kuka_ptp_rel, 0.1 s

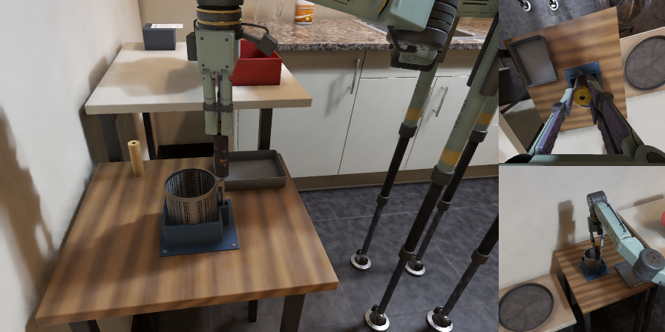R joints -72 109 86 56 -104 -104 16, 694 427 240, 0 0 -100, 4 100 0, 27. Torso joints 618. Base. Camera 627 925 479, 3 -83 -55, -100 -6 3

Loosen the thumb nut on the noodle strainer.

PTP_REL {A1 0.08, A2 0.90, A3 1.61, A4 -0.31, A5 -1.64, A6 0.69, A7 -12.14}
GRIP(21.7)
